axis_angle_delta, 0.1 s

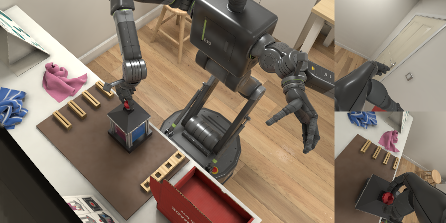R 470 -83 1046, 6 33 -94, -16 -93 -34, 35, tips 14 22 125, 21 72 126, 4 71 126, -9 40 66, -21 39 60. L 366 461 1373, 98 11 -19, 12 -99 4, 96, tips 15 12 123, 21 -106 124, 4 -106 125, -13 -107 122, -28 -104 102. Base. Camera 969 537 2205, -42 -35 -84, -70 71 5

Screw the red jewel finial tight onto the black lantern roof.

right position: 0.0 0.0 0.0; rotation: -0.05 0.01 1.00 21.0; gripper: 4.8; thumb: 0.0 -0.6 -0.1; index: 0.1 0.7 -0.1; middle: 0.2 0.6 -0.1; ring: 0.0 0.0 0.0; little: 0.0 0.0 0.0
left position: 0.0 0.0 0.0
base: 0.0 0.0 0.0
